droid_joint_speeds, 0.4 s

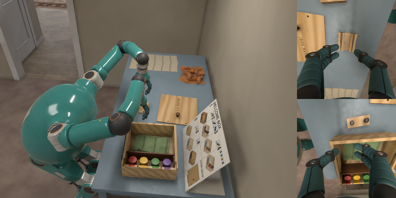R joints 148 42 -82 100 118 -89 87, 411 40 166, 2 0 -100, 100 5 2, 38, tips 0 -28 146, 12 27 147, -12 27 147. L joints 135 95 -75 124 -62 99 -116, 398 264 167, 1 0 -100, -100 -5 -1, 37, tips 0 28 145, 12 -27 147, -12 -26 147. Torso joints 327. Base. Camera 548 -930 1090, -7 77 -63, 99 12 4

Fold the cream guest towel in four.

[0.00, 0.01, 0.00, 0.01, 0.00, 0.00, 0.00, 0.70, 0.000, 0.000, 0.000, 0.000, 0.000, 0.000, 0.000, 0.000, 0.000, 0.00, -0.01, 0.00, 0.00, 0.00, 0.00, 0.01, 0.70, 0.000, 0.000, 0.000, 0.000, 0.000, 0.000, 0.000, 0.000, 0.000, 0.000, 0.000, 0.081, -0.004]
